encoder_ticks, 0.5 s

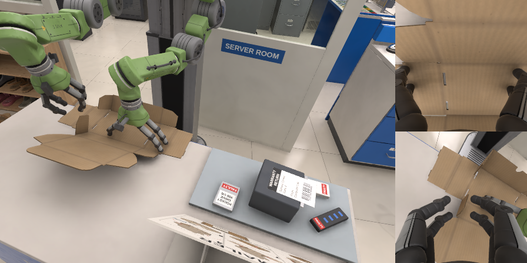R joints -13 17 63 24 110 165 -2, 526 -77 116, -27 2 -96, -50 86 15, 37, tips 18 -27 147, 18 26 146, -18 26 146, -18 -26 147. L joints -11 -13 57 59 134 128 -125, 486 118 0, 1 1 -100, 0 -100 -1, 126, tips 18 96 131, 18 -96 132, -18 -97 132, -18 97 132. Torso joints 752. Base. Camera 954 467 573, -70 -21 -68, -33 94 6
1903,2240,2764,2319,3294,3927,2026,37,18,-27,147,18,26,146,-18,26,146,-18,-26,147,1919,1903,2696,2716,3569,3509,628,126,18,96,131,18,-96,132,-18,-97,132,-18,97,132,752,0,0,2048

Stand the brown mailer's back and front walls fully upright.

1910,2340,2532,2431,3349,3914,2339,40,18,-28,147,18,28,147,-18,28,147,-18,-28,147,1913,1903,2684,2713,3566,3495,636,126,18,95,133,18,-96,133,-18,-94,133,-18,91,135,751,0,0,2048
